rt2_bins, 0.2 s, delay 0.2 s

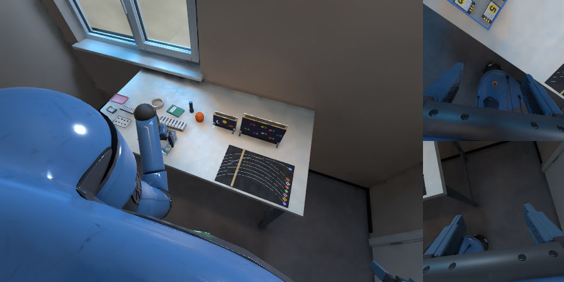R 366 -463 225, 53 5 -85, 9 -100 0, 94. L 376 483 220, 6 1 -100, 55 -83 3, 94. Base. Head 31 56. Camera 90 34 942, 48 29 -82, 52 -86 0

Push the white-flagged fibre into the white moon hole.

0 128 128 128 128 128 128 0 128 128 128 128 128 128 0 146 174 134 128 128
